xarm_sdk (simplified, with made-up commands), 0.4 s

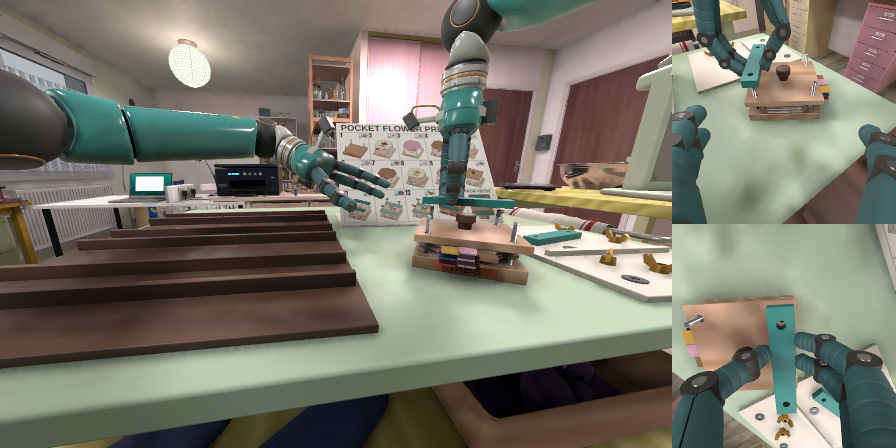R 563 -143 891, -1 -1 -100, 94 -34 0, 19, tips 0 -19 145, 12 17 146, -12 17 147. L 561 -9 888, -31 -85 -43, -93 37 -7, 126, tips 0 79 143, 12 -77 144, -12 -77 144. Base. Camera 184 9 925, 97 9 -23, 9 -100 0
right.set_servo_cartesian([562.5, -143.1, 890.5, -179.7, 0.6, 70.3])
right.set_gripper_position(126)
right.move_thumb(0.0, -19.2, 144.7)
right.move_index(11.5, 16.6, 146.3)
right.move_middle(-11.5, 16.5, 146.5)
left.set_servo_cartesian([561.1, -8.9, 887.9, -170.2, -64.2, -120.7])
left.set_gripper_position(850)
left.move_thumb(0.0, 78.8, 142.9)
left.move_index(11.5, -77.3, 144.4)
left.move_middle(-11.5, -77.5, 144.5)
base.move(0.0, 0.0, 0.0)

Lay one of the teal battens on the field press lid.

right.set_servo_cartesian([563.5, -143.3, 881.4, -179.8, 0.6, 70.3])
right.set_gripper_position(25)
right.move_thumb(0.0, -9.5, 141.3)
right.move_index(11.5, 9.1, 143.7)
right.move_middle(-11.5, 9.0, 143.9)
left.set_servo_cartesian([561.0, -8.9, 888.0, -170.2, -64.2, -120.7])
left.set_gripper_position(847)
left.move_thumb(0.0, 78.7, 142.9)
left.move_index(11.5, -77.7, 144.1)
left.move_middle(-11.5, -77.6, 144.4)
base.move(0.0, -0.1, 0.0)
